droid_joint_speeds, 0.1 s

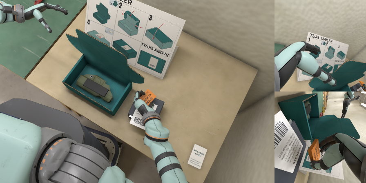R joints -18 64 -29 117 -19 -3 16, 323 -296 131, 69 -9 -72, 34 92 22, 38, tips 12 12 104, 18 66 105, 3 61 105. L joints 23 45 -32 99 109 -38 39, 462 101 278, -17 -93 -32, -99 15 8, 81, tips 13 10 103, 18 -89 104, 3 -89 105. Torso joints 407. Camera 41 -347 1050, 31 10 -95, 32 -95 1

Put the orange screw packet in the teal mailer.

[0.71, 0.09, -0.98, 0.42, 0.32, -0.96, -0.08, 0.71, 0.002, -0.017, 0.008, 0.000, 0.000, 0.000, 0.000, 0.010, 0.000, 0.00, 0.00, 0.00, -0.01, 0.00, 0.00, 0.00, 0.00, 0.000, 0.000, 0.000, 0.000, 0.000, 0.000, 0.000, 0.000, 0.000, 0.000]
